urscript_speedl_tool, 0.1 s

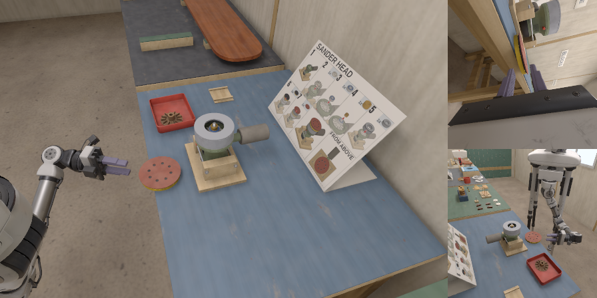R -290 699 574, 99 2 -14, 2 -100 -1, 32. Base. Camera 1512, 2 73 69, 100 -3 0

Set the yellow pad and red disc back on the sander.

speedl(in_tool([-0.006, -0.010, 0.111, 0.00, 0.00, 0.00]), a=5)
rq_move(181)
set_base([0.000, 0.000, 0.00])
